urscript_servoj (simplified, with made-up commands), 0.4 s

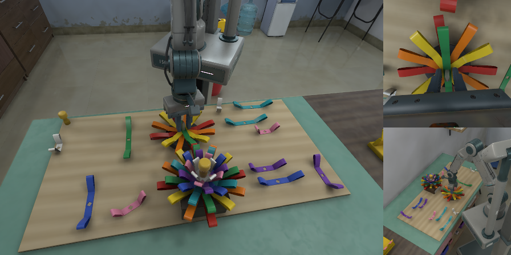R joints -15 35 6 122 -9 24 -16, 455 149 66, 0 0 -100, 70 -71 0, 23. Torso joints 593. Base. Camera 866 318 545, -64 -22 -74, -36 93 4
servoj([-0.2693, 0.6022, 0.1092, 2.1293, -0.1575, 0.4131, -0.2774])
rq_move(202)
set_torso([0.593])
set_base([0.000, 0.000, 0.0000])

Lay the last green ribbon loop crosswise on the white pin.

servoj([-0.1649, 0.5095, 0.1317, 2.1072, -0.1296, 0.5276, -0.3494])
set_base([0.000, 0.000, -0.0002])
